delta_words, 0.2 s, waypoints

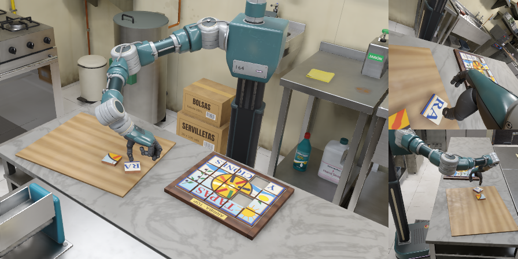R -124 834 1171, 0 100 1, 97 0 25, 62, tips 15 8 125, 24 85 126, 7 85 125, -10 41 66, -22 39 60. Base. Camera 897, 3 52 85, 100 -6 0

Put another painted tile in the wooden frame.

R left 30 down 16 away 7 cw 3 open 1t500499500i500501500m500500500r500500499l500500500 B499500500
